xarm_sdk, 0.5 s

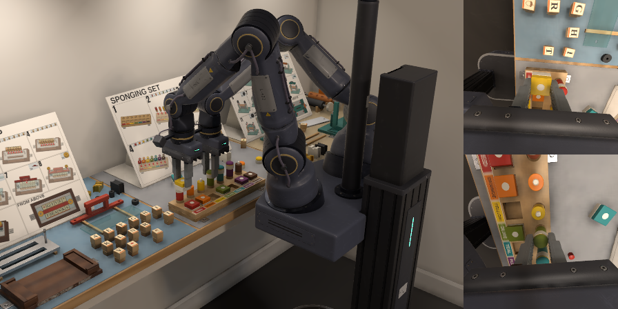R 349 176 75, 0 -1 -100, 100 1 0, 24. L 299 339 121, 0 0 -100, 100 0 0, 31. Base. Camera -777 1362 840, 61 -69 -40, -75 -66 1
right.set_servo_cartesian([349.5, 176.1, 75.0, -179.8, 0.5, 90.3])
right.set_gripper_position(186)
left.set_servo_cartesian([299.2, 339.1, 120.5, 179.9, 0.0, 90.0])
left.set_gripper_position(239)
base.move(0.0, 0.0, 0.0)

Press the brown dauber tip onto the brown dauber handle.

right.set_servo_cartesian([348.9, 173.1, 91.9, -179.7, 0.6, 89.8])
right.set_gripper_position(302)
left.set_servo_cartesian([299.2, 336.4, 120.5, 180.0, 0.0, 90.0])
left.set_gripper_position(0)
